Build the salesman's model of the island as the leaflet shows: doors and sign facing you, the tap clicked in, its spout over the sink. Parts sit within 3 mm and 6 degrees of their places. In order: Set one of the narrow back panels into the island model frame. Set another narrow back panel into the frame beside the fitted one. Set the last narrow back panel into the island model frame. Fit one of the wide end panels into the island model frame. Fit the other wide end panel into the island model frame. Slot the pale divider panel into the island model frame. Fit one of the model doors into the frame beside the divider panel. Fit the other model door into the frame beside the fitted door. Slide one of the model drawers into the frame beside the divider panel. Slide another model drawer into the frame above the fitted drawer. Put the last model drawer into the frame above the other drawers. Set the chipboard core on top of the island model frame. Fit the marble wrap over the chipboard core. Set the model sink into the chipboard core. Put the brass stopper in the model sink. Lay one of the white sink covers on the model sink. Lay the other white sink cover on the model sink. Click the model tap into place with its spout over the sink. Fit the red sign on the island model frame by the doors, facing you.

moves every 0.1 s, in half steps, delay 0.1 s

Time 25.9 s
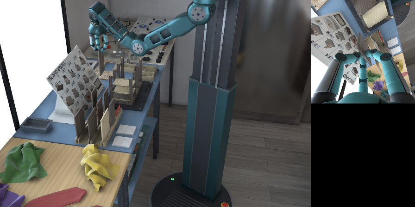C533 R427696683502600500532499405001t500494649i512507652m495503651e482673646

R555506553
R538504536
R520502517
R504500504501502499500
R499500499
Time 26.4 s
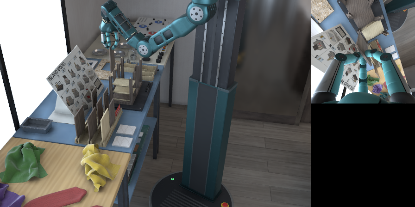C533 R438697694503600500532499405001t500494649i512507652m495503651e490678652

hold
hold
hold
hold
hold
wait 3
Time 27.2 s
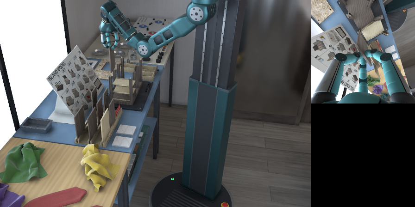C533 R438698694503600500532499405001t500494649i512507652m495503651e489678652

R501502499497500503500
R501506496496500504500
R501512496
R500518497
R500520500
R500518500
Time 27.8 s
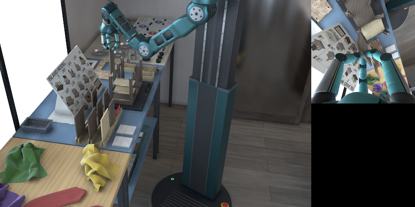C533 R438701693502600498532498405001t500494649i512507652m495503651e491680652

R500512500
hold
hold
hold
R500522500
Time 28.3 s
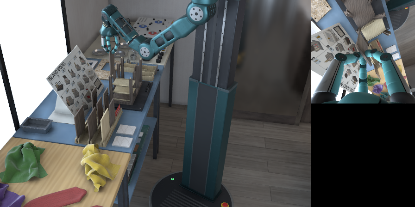C533 R438703693502600498532498405001t500494649i512507652m495503651e492681651

R500548500
R500572500
R500588500
R501598499
R501596499
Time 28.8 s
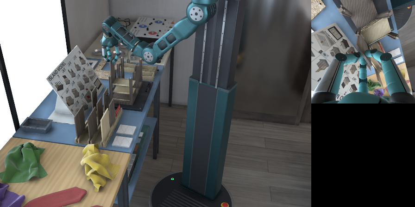C533 R438720693502600498532498405001t500494649i512507652m495503651e496686649

R500580500
R501560501
R501540501
R501524501t500518488i468482475
Rt500511493i476486483m519489484
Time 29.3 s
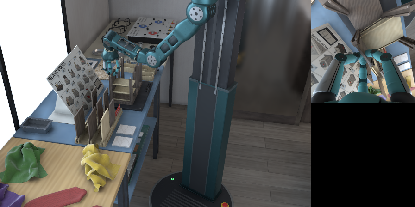C533 R438738693502600498532498405000t500494649i512507652m495503651e500690647

R501504501t500498499i492495494m503498495
Rt500488503i504502500m490506501
R501500501t500487503i505503500m488507502
Rt500488504i505503501m487507503
Rt500495502m493504502
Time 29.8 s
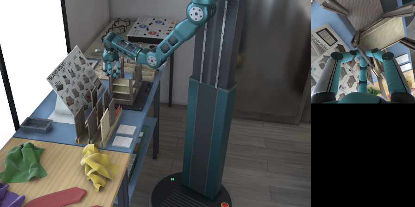C533 R438738693502600498532498405018t500482652i515509652m486508652e500690647

Rt500500501i501501500m498501500
Rm501499500
R500500497t500501499
hold
hold
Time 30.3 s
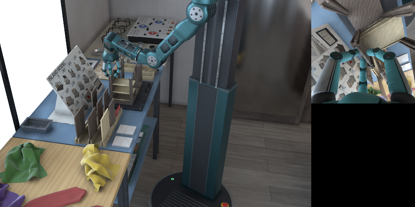C533 R438738693502600498532498405023t500481653i517510652m483510653e501690647

hold
R499480499
R497464494t500497500i502501500m498501500
R494462480
R490466462
R486462438
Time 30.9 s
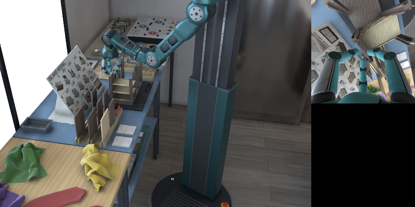C533 R437733691501600498532498405026t500478652i518510652m482510653e500689646

R485460416
R491472402500498500500
R498486395
R508502394500500500500
R516516397501500501500
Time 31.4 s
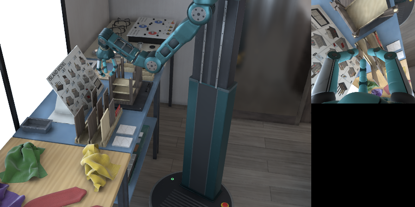C533 R435725668501600499533499405027t500477652i519511652m481511653e499692636

R523526398
R525532400
R524532403
R523530407500498500500
R519524425
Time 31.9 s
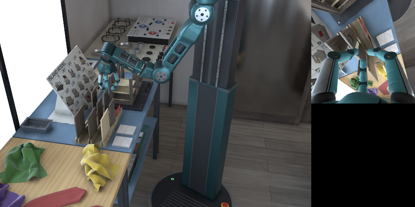C533 R440731640500600500533500405027t500477652i519511652m481511653e508698623

R513518451
R507510476
hold
hold
hold
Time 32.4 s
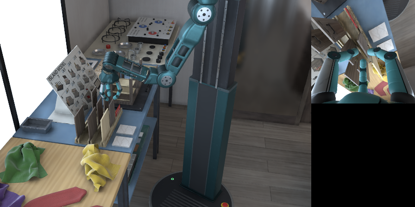C533 R444735628500600500533500406027t500477652i519511652m481511653e511700618

hold
hold
R499518501
R497536503
R499540501
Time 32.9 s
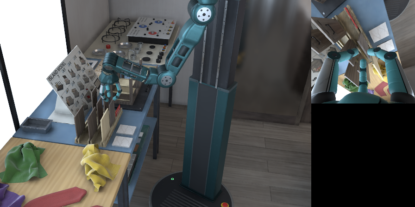C533 R443738629500600500533500406027t500477652i519511652m481511653e512700619

R500534500
R500522500
hold
hold
Rt500502500i498499500m503498500
Rt500504500i496498500m505497500
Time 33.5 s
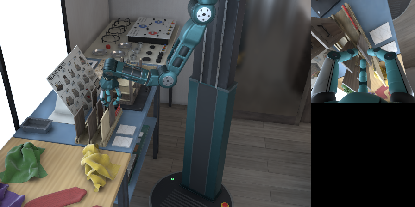C533 R443744629500600500533500406027t500477652i519511652m481511653e513701619

Rt500504500
Rt500504500i496498500m505497500
Rt500504500i496498500m505497500
Rt500504500i496498500m505497499
Rt500504500i496498500m505497499
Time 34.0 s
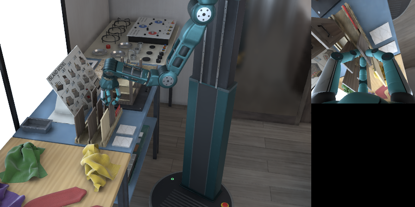C533 R443744629500600500533500406013t500484652i513508652m489506653e513701619

Rt500504500i496498500m505497500
Rt500504500i500500499m501500500
Rt500504500i500500499
Rt500505500m499501499
Rt500505500
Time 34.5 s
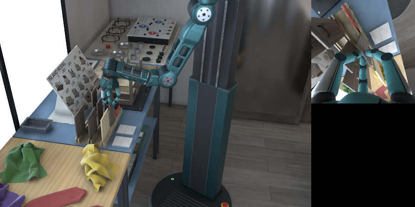C533 R443744629500600500533500406008t500489652i514508653m490506653e513701619

Rt500501499i498499499m502499499
Rt500508495i485492492m514492492
Rt500517488i474485482m525486482
Rt500523484i468482474m529483475
Ri469482476
hold
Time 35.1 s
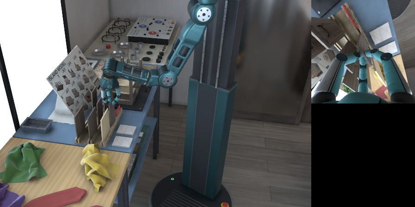C533 R443744629500600500533500406001t500494650i512507652m495503650e513701619

hold
R500480500
R500460500
R497452508
R494448517
R489434531
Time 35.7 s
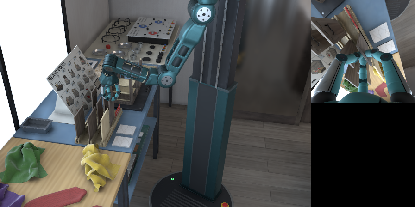C533 R443736630500600500533500406001t500494650i512507652m495503650e510700619

R486422542
R484416549499500499500
R484412549
R486412551
R486414551501500499500
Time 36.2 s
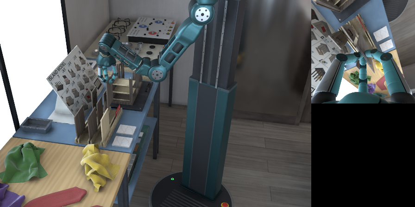C533 R439716641500600499533499406001t500494650i512507652m495503650e501694623

R487420558
R490432566500500497500
R494450576
R500464585
R505480593
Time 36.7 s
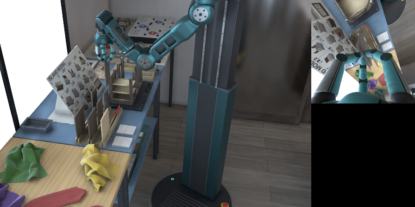C533 R436697658502600499533499406001t500494650i512507652m495503650e489684633

R508494599
R511502602500500500500
R514504602
R514506602
R511506602
